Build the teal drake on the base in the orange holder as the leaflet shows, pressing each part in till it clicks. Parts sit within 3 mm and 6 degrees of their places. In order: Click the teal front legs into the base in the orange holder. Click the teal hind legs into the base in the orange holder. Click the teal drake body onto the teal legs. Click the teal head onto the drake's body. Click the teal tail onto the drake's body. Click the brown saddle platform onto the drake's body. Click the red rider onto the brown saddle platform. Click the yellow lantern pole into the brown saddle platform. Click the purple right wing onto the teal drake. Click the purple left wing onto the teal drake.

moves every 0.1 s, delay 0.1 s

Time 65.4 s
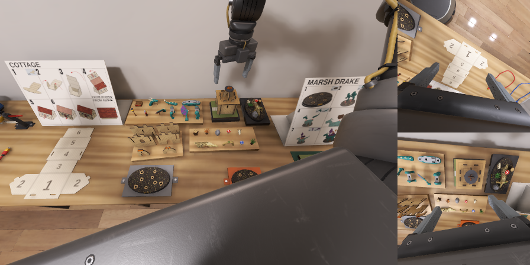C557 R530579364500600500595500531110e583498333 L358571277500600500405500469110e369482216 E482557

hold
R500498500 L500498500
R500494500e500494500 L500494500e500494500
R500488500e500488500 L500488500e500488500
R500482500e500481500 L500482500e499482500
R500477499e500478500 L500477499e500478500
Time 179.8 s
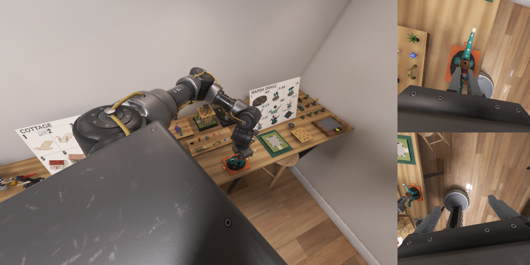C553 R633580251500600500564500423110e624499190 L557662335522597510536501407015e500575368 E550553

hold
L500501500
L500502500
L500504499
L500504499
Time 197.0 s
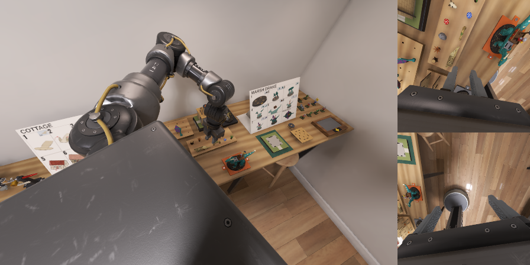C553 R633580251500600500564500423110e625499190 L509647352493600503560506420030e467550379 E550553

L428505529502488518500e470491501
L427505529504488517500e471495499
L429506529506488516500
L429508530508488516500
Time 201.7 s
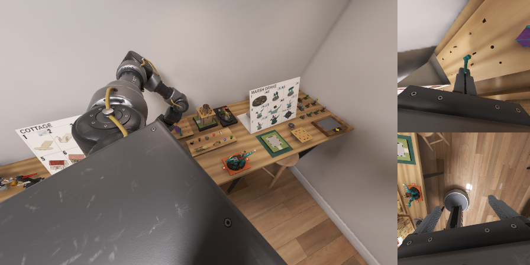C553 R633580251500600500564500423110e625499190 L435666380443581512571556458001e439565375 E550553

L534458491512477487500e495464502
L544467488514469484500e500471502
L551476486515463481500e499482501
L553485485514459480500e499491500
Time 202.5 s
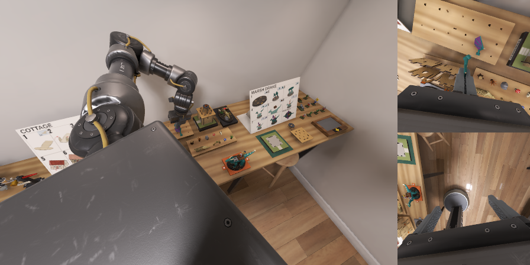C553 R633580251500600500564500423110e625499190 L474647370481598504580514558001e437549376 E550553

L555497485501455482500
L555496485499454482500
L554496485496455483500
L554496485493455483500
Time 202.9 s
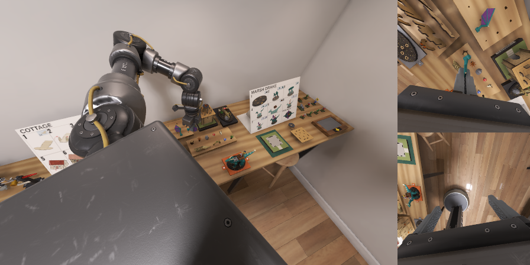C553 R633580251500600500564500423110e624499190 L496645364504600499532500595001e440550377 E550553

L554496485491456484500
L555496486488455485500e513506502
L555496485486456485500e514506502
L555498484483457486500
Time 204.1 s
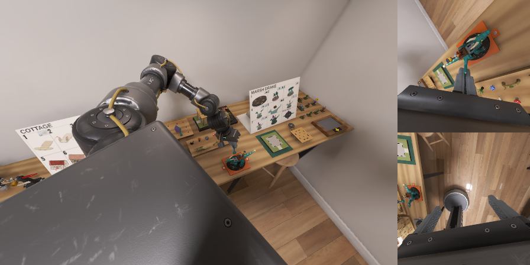C553 R633580251500600500564500423110e624499190 L551658343554583488428553545001e463571377 E550553

L503514495
L500508498500500500500
L500505499
hold
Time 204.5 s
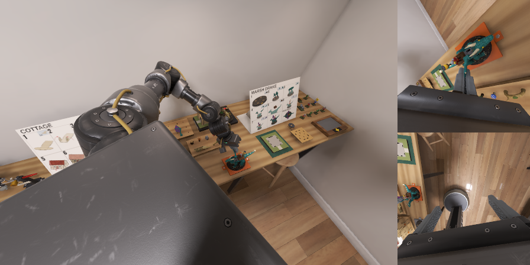C553 R633580251500600500564500423110e625499190 L552662341554583488428553545001e465574376 E550553

hold
hold
hold
L500502500
L500504500
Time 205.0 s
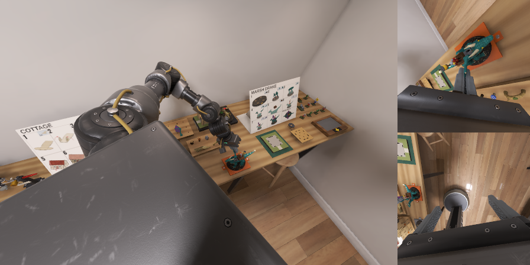C553 R633580251500600500564500423110e625499190 L552663341554583488428553545001e465574376 E550553

L500506500
L500505500
L500505500
L500504500
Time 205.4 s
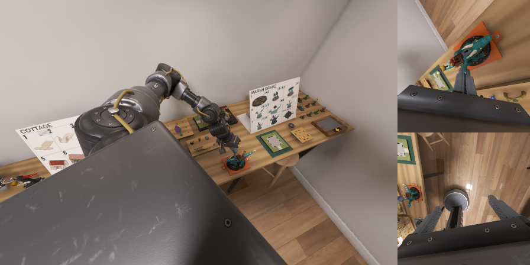C553 R633580251500600500564500423110e625499190 L552665341554583488428553545001e465576376 E550553

hold
hold
hold
L500506499501500500500
L500511499503500501500
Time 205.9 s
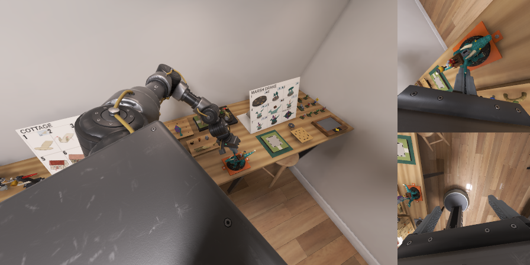C553 R633580251500600500564500423110e625499190 L552666341554583488428553545001e466577375 E550553

L499514499504500502500
L500516499505500502500
L499516498
L499515498
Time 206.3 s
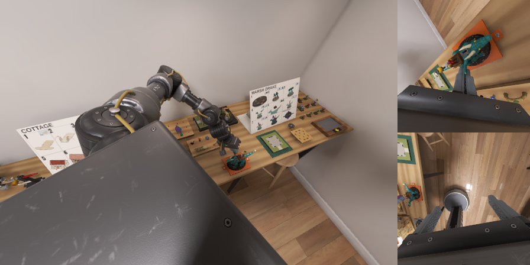C553 R633580251500600500564500423110e626499191 L553666342555583492428552547001e467578376 E550553

L499511498500501502500e505501500
L498506498498501501500
L498503499498501501500
L498500499498501500500
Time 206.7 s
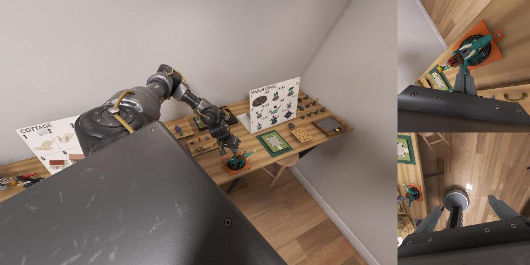C553 R633580251500600500564500423110e624499190 L552666341555583489428553545001e466576375 E550553

hold
hold
hold
hold
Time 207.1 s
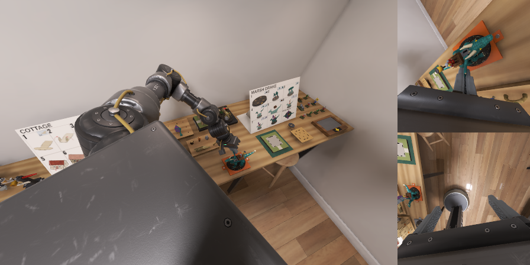C553 R633580251500600500564500423110e625499190 L552666341555583488429554545001e466577375 E550553

L499500499500501501523
hold
hold
L499499499499500500500
L500499500
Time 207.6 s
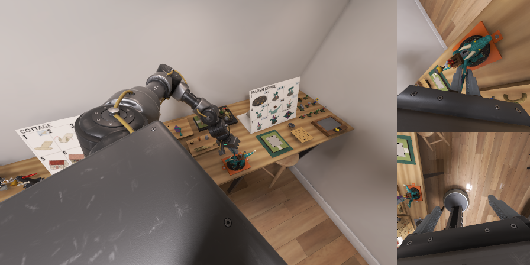C553 R633580251500600500564500423110e624499190 L552666341554583488429553546024e466576375 E550553

hold
hold
hold
L499498501
L496494501
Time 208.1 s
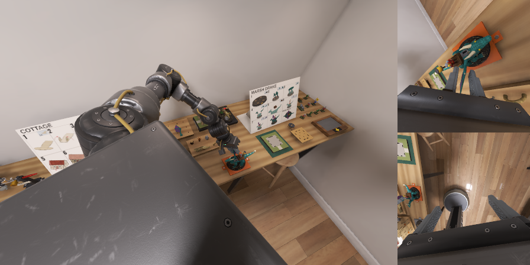C553 R633580251500600500564500423110e624499190 L552666341554583488429554545024e465576375 E550553

L491486502
L485479504
L475472509501503501500
L466469514502507503500
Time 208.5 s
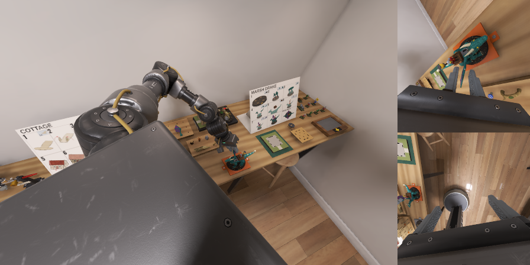C553 R633580251500600500564500423110e624499190 L547660342554583488429553545024e458571377 E550553

L456473522503513507500
L449481528503520510500e467467501
L443491535503527513500e473472499
L440500541503532514500e483478499
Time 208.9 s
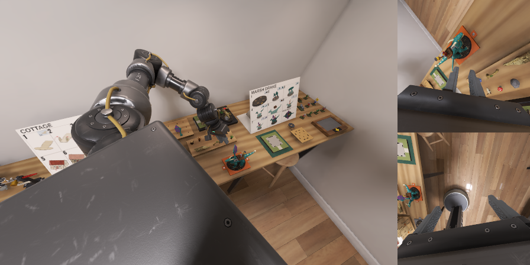C553 R633580251500600500564500423110e625499190 L530650352543588481435545562024e445559377 E550553

L439506543501536514500e497485501
L438509544499538514500e510489504
L439509544496538513500e522489504
L438511544494538513500
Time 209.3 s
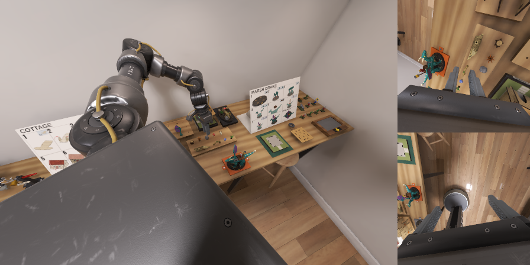C553 R633580251500600500564500423110e625499190 L505652368514594468465535587024e446554378 E550553

L440513544491538511500
L443515542490536510500
L448517540489532509500
L455519534490526508500
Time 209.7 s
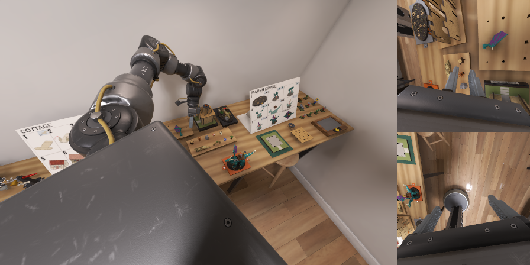C553 R633580251500600500564500423110e625499190 L482658385482589457505544590024e465557379 E550553

L467519526493519505500
L477518518495513503500
L488513510
L494508504500503501500
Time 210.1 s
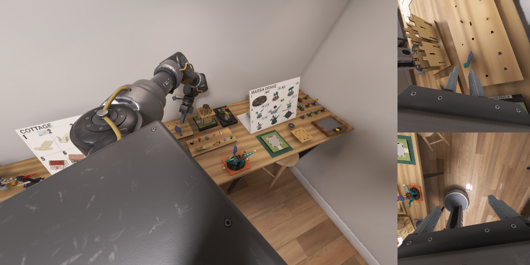C553 R633580251500600500564500423110e624499190 L470664394468583454521553582024e478568376 E550553

L498504502
hold
hold
hold
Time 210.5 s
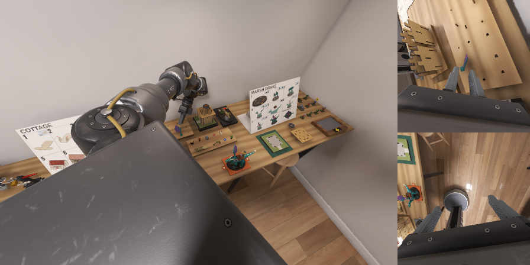C553 R633580251500600500564500423110e625499190 L469666395466583455523554581024e481572375 E550553

hold
hold
L499501499
L498503498499500500500
L497509495
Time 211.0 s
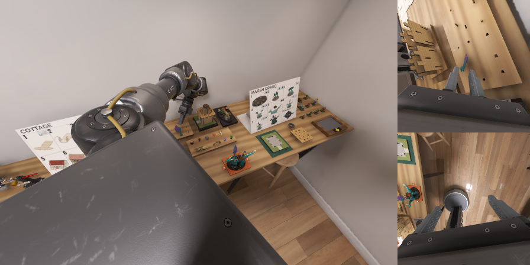C553 R633580251500600500564500423110e625499190 L469667395466583455523554581024e481572375 E550553

L495514493498500500500
L493518491
L492520489499500501500
L492519489
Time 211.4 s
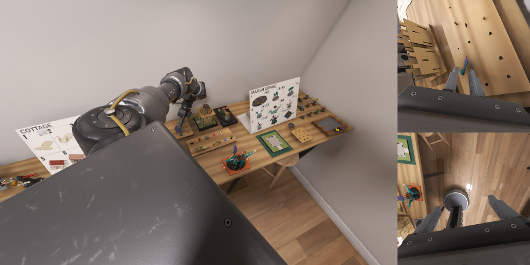C553 R633580251500600500564500423110e624499190 L467673392466581453523556580024e481577373 E550553

L494516491499500500500
L496510494
L498505497
L499502499
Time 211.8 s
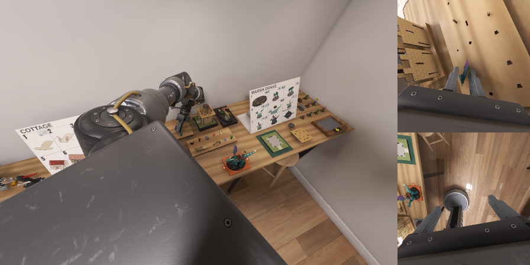C553 R633580251500600500564500423110e625499190 L464678389465581452523557579024e479581372 E550553

hold
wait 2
L500500500500500500476
hold
hold
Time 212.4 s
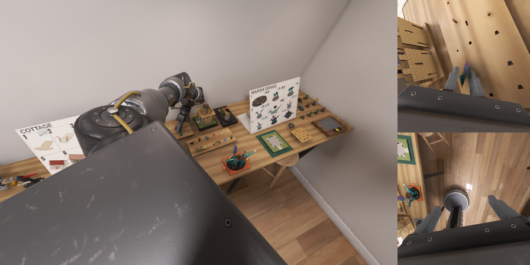C553 R633580251500600500564500423110e625499190 L464679389465581452522557579017e479582372 E550553

hold
hold
hold
hold
hold
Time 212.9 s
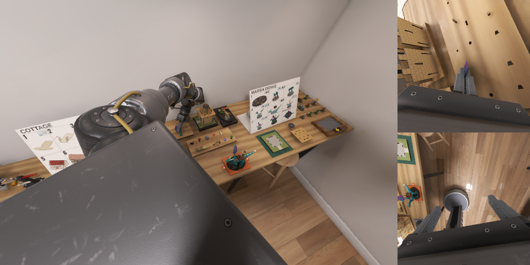C553 R633580251500600500564500423110e625499190 L464679389465581452522557579001e479582372 E550553

L500496500
L500492500
L501483500
L502474499
L508462500500503498500
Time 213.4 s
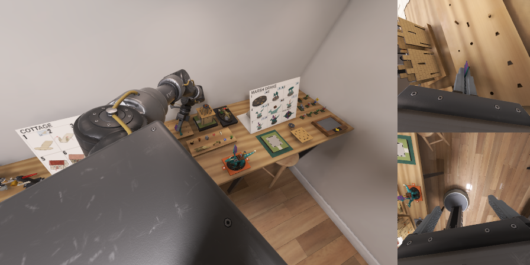C553 R633580251500600500564500423110e625499190 L465674389465581452523556579001e476575375 E550553

L516455500500507494500
L530453500500514489500
L542458499500521484500
L555467497500529479500
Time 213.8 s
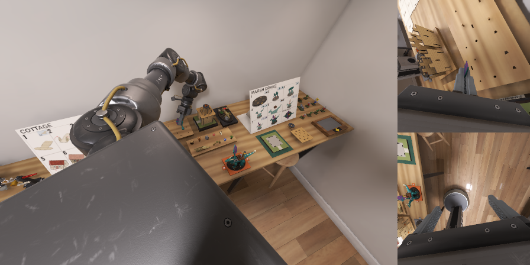C553 R633580251500600500564500423110e625499190 L473657389468585457539553576001e469557379 E550553

L562477496501534477500
L564485493502538477500
L563491489503541478500
L561495485505542479500
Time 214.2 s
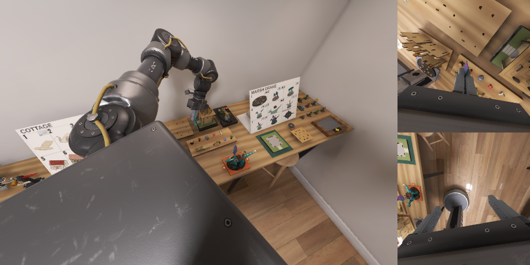C553 R633580251500600500564500423110e625499190 L497648387479594472583532546001e470547379 E550553

L558496481507543480500e507495499
L554497477509543483500
L551497474510544485500
L549497470511544487500
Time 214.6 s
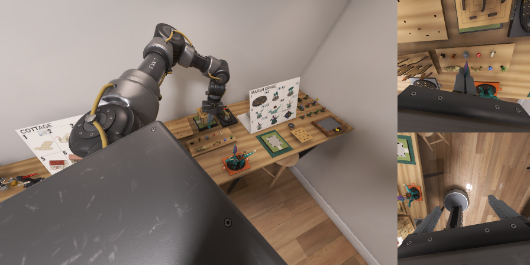C553 R633580251500600500564500423110e625499190 L520647379492599491599507490001e475545378 E550553

L546496466513544489500
L542496461515544492500
L540496457516544494500e537502491
L536496454518543496500e546501486
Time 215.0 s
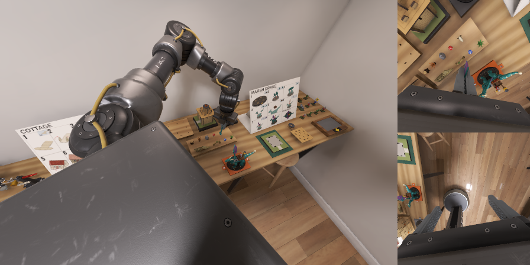C553 R633580251500600500564500423110e625499190 L538646365507599511576502435001e488544375 E550553

L533496450519543497500
L530496447521542500500
L527498444522542502500
L523505445523539504500e584503441
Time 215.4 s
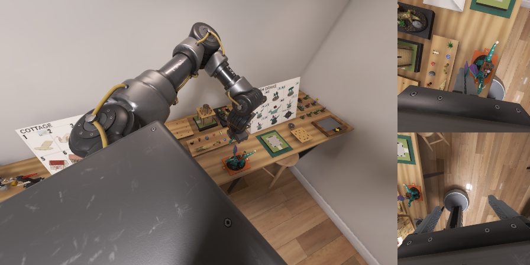C553 R633580251500600500564500423110e625499190 L551644345521593529526523406001e514544363 E550553

L518513451522534505500e580510431
Re500500500 L512523463518526505500e564519435
L506530476514519504500e542529450
L501533491509512502500e522530471
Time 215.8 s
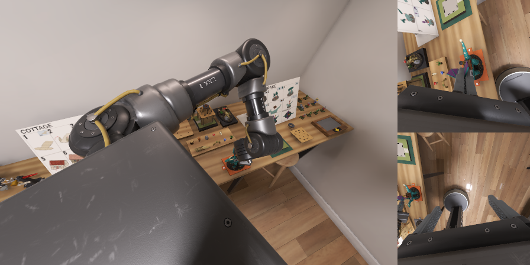C553 R633581251500600500564500423110e624499191 L557649329530586541486547413001e535548344 E550553

L499530500505507501500e507528488
L498523504
L498515503
L499507501
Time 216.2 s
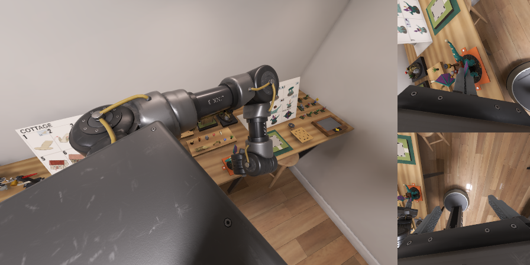C553 R633580251500600500564500423110e625499190 L558661326534583545475554420001e541559336 E550553

L500504500
hold
hold
hold
